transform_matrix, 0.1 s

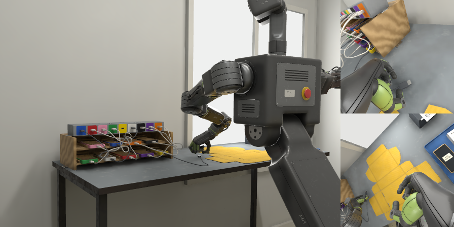R 471 -421 264, -3 91 -42, 55 -33 -77, 8, tips 17 30 107, 18 64 108, 6 44 74, -10 40 66, -21 39 59. L 548 -32 15, 23 -9 -97, -41 -91 -1, 15, tips 17 -26 106, 18 -68 108, 6 -44 74, -10 -41 66, -21 -39 59. Base. Camera -830 940 303, 86 -50 -5, -50 -87 1
right matrix: 0.835 0.549 -0.035 0.471 0.255 -0.330 0.909 -0.421 0.488 -0.768 -0.416 0.264; gripper: 0.008; thumb: 0.017 0.030 0.107; index: 0.018 0.064 0.108; middle: 0.006 0.044 0.074; ring: -0.010 0.040 0.066; little: -0.021 0.039 0.059
left matrix: 0.881 -0.410 0.235 0.548 -0.400 -0.912 -0.091 -0.032 0.251 -0.013 -0.968 0.015; gripper: 0.015; thumb: 0.017 -0.026 0.106; index: 0.018 -0.068 0.108; middle: 0.006 -0.044 0.074; ring: -0.010 -0.041 0.066; little: -0.021 -0.039 0.059
base: 0.000 0.000 0.000

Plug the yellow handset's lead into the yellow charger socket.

right matrix: 0.834 0.550 -0.034 0.471 0.255 -0.330 0.909 -0.421 0.488 -0.767 -0.416 0.265; gripper: 0.009; index: 0.018 0.063 0.108; middle: 0.006 0.044 0.075
left matrix: 0.893 -0.418 0.168 0.552 -0.412 -0.909 -0.069 -0.036 0.181 -0.007 -0.983 0.005; index: 0.018 -0.069 0.108; ring: -0.010 -0.040 0.066; little: -0.021 -0.040 0.059
base: 0.000 0.000 -0.001
